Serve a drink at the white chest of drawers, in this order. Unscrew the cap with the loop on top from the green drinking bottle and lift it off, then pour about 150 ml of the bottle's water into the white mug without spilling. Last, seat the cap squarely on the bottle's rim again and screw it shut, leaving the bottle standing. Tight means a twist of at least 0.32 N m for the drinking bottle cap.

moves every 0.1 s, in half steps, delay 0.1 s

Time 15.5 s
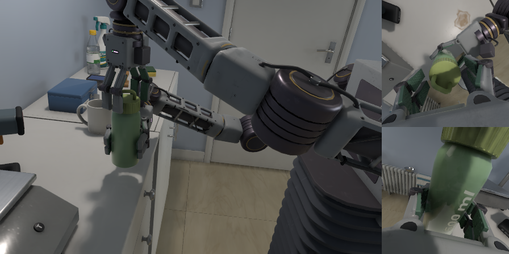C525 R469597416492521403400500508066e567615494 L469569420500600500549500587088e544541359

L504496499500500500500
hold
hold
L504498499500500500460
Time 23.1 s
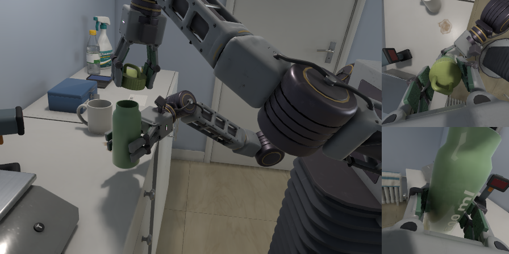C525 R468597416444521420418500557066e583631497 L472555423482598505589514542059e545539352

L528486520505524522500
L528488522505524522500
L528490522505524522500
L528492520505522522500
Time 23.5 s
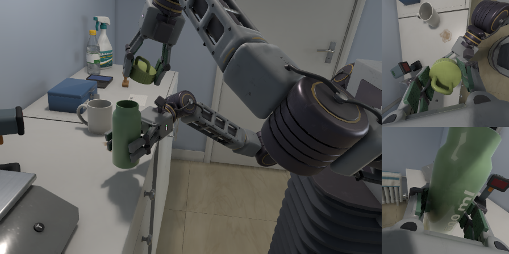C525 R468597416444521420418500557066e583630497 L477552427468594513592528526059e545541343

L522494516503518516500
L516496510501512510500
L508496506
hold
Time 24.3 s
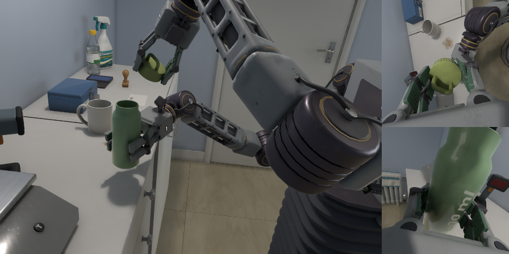C525 R467597416444521420418500557066e583630497 L482551431458588520591540514059e546543338

L502496499
hold
hold
hold
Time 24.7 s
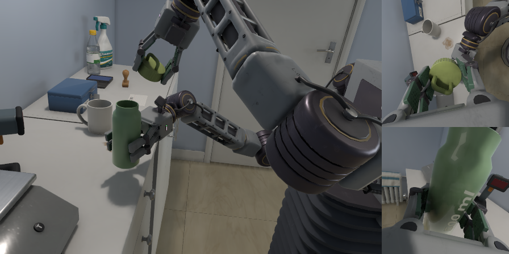C525 R467597416444521420418500557066e583630497 L482551431458588520591540514059e546543338

R502490512496500493500
R502484525491500486500
R499484542487498479500e493494504
R497488556483498474500
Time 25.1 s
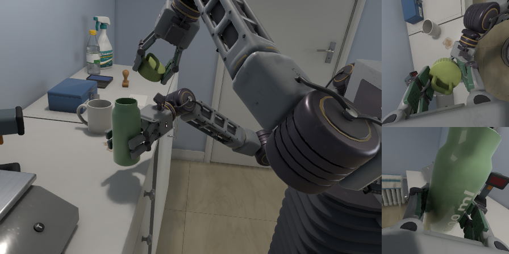C525 R467596419445521419418506557066e582630498 L482551431458588520591540514059e546543338

R497490562480498471500
R495492563480500471500
R495494561480498471500
R495494561482498470500
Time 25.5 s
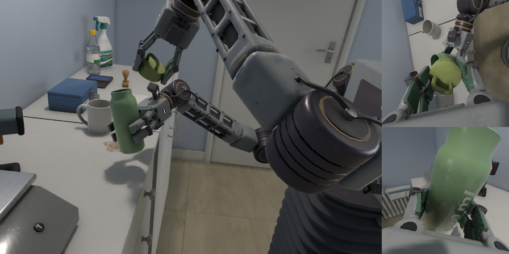C525 R466595432450520415422532553066e582629501 L482551431458588520591540514059e546543338

R495494561482500470500e490490509
R495496561480500471500e489490506
R493498561480498471500e486486509
R490498560482498470500
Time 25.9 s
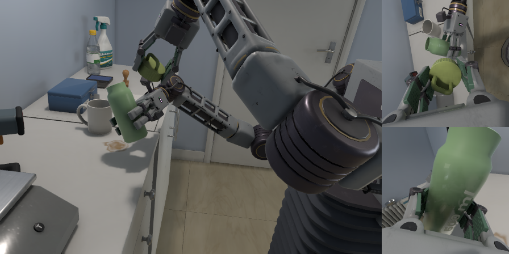C525 R465595444455518413430553547066e581627504 L482551431458588520591540514059e546543338

R488498559482500470500
R485498557481500473500
R483498552481498475500
R485500543486498475500
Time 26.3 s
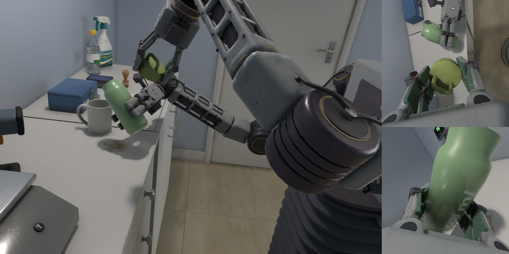C525 R461595459460513409446576535066e578624507 L482551431458588520591540514059e546543338

R487500530490500482500
R489500516494502489500
R496498506
hold
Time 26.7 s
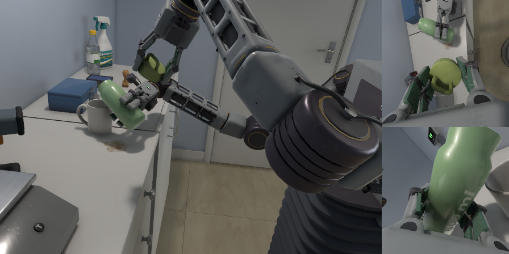C525 R458597466463511408457586527066e575620509 L482551431458589520591540514059e546543338

R504494499500500500500
hold
hold
hold
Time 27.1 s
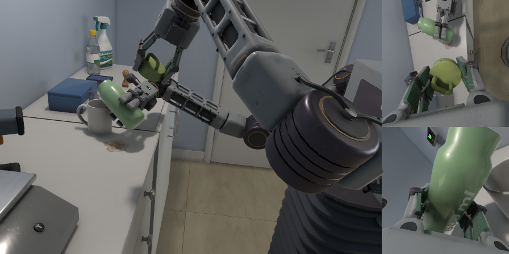C525 R458597467462511408458587527066e575620509 L482551431458588520591540514059e546543338

hold
hold
hold
R499490496491500486500
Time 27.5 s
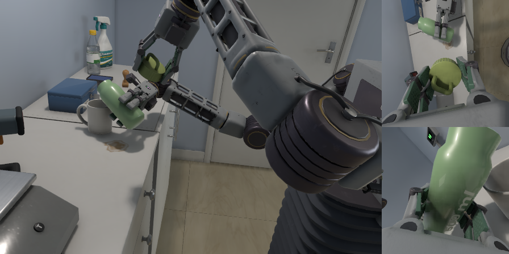C525 R458597467462511408458586527066e575620509 L482551431458589520591540514059e546543338

R497486497482500472500
R499482496479500469500e485490486
R503480497480500471500e489494487
R504478499483500474500e491492492
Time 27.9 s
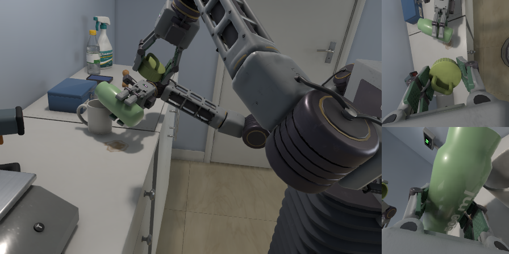C525 R457595466464507407473595518066e573619508 L482551431458588520591540514059e546543338

R502482499487500481500e490492495
R502488499492500490500
hold
R502492499499500498500 L502496499
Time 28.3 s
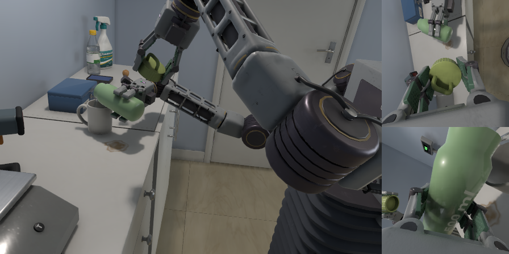C525 R457592466465503406488599508066e573619507 L482551431458589520591540514059e546543338

R502492499499500496500
R502492499499500496500
R502494499499500496500
hold
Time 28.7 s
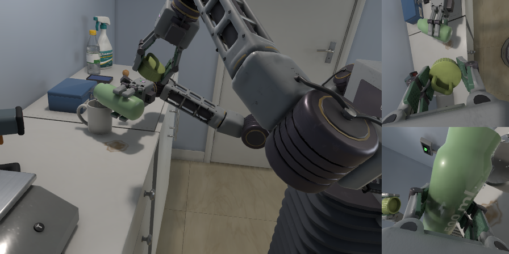C525 R457592466465503406490599506066e572619507 L481551431458589520591540514059e546543338

R502494499497500499500
R502492499497500497500
hold
R502494499499500496500
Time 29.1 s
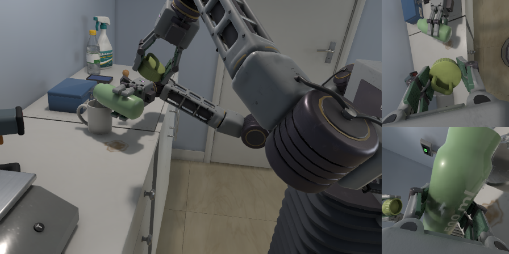C525 R456591467465502406493600505066e572618507 L481551431458588520591540514059e546543338

R502494499
R501492497497500497500
R501492497
R502492499499500496500
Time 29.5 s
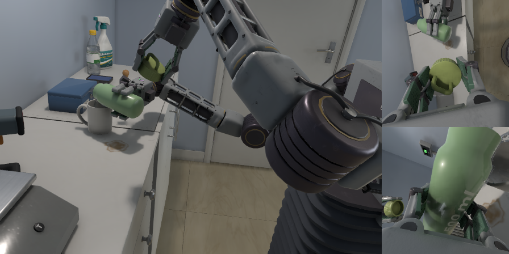C525 R456591467465502406495600504066e572618507 L482551431458588520591540514059e546543338

R502492499499500496500
R502494499497500497500
R502494499
R500492500499500496500
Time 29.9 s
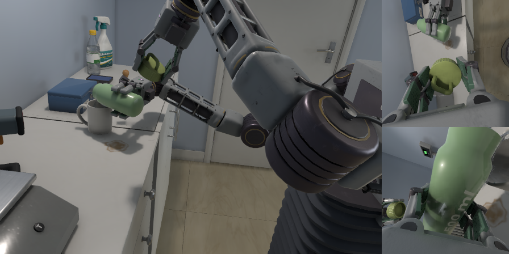C525 R456590467465501406498600502066e572618507 L482551431458588520591540514059e546543338

R500492500499500496500
R502494499499500496500
R504494499497500497500
R502492499
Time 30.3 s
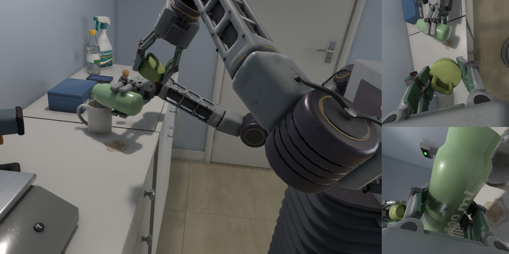C525 R455589467465500406500600500066e571617507 L481551431458588520591540514059e546543338

hold
R505504496508500510500
R508514493516500524500
R509516495521500531500
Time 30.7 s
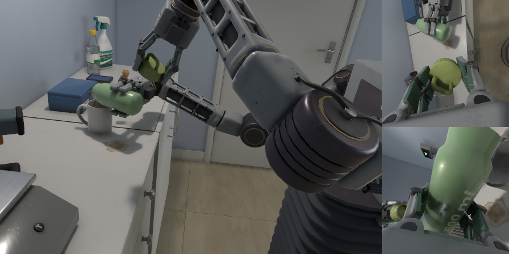C525 R456590467465500406499600501066e571617507 L481551431458588520591540514059e546543338

R507514496519500532500
R503508497513500519500
hold
hold
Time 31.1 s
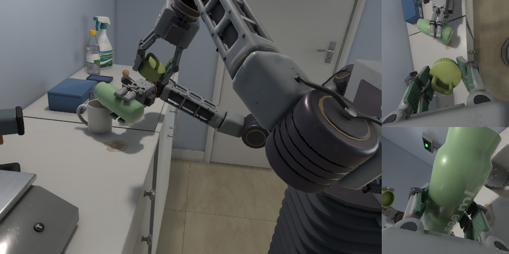C525 R456594466465505407479597513066e573619508 L482551431458588520591540514059e546543338

hold
hold
hold
hold
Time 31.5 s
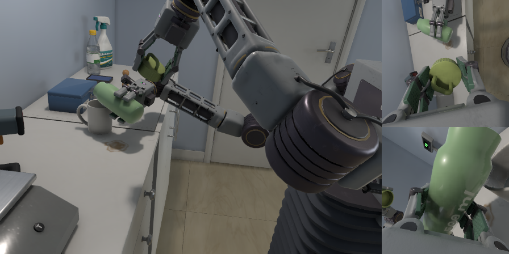C525 R456594466465506407479597514066e573618508 L481551431458588520591540514059e546543338

hold
R504496499
hold
hold
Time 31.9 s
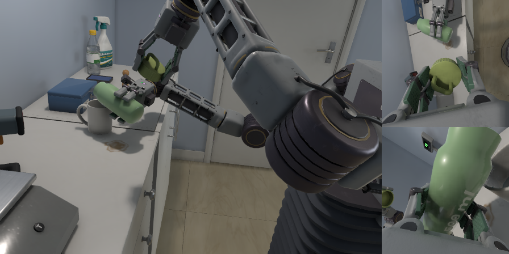C525 R456593466465506407479597514066e573619508 L482551431458588520591540514059e546543338

hold
hold
hold
hold
